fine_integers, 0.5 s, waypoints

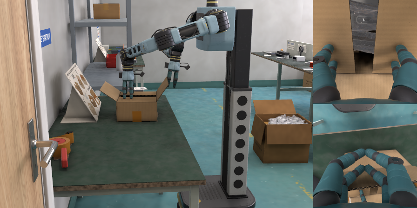R 272 -11 914, 16 12 -98, 5 99 13, 0, tips 19 -6 130, 19 8 130, -19 6 130, -19 -7 130. L 516 29 875, 0 0 -100, 7 100 0, 112, tips 19 66 131, 19 -66 130, -19 -66 131, -19 65 131. Base. Camera 519 2045 1328, -8 -97 -25, -100 8 -1
27163,-1112,91365,921,29760,1951,0,1879,-600,13011,1857,781,12992,-1857,602,13043,-1857,-739,13030,51607,2872,87463,1173,31376,-23,11170,1867,6557,13124,1857,-6586,13049,-1857,-6639,13062,-1857,6463,13141,0,0,0

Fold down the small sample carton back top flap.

35522,-1716,93130,924,29622,2064,39,1879,-400,12911,1857,481,12892,-1857,345,12927,-1857,-481,12917,51635,2953,87222,1170,31395,-36,11170,1871,6452,13161,1857,-6686,13049,-1857,-6539,13162,-1857,6565,13133,1,-7,1
